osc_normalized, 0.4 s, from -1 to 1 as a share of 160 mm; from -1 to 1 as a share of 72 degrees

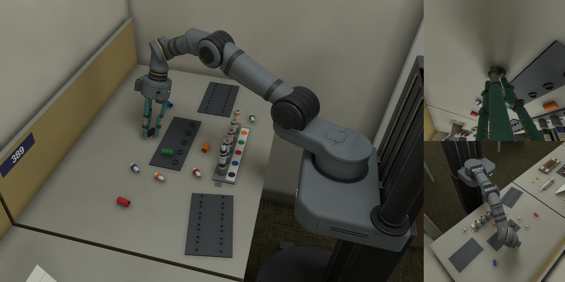R 690 -163 774, 9 31 -95, -31 -89 -32, 34. Base. Camera 223 851 1705, 17 -73 -66, -97 -26 3

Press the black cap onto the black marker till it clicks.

[0.000, -0.021, 0.013, 0.268, -0.095, -0.005, 0.47, 0.000, 0.000, 0.000]
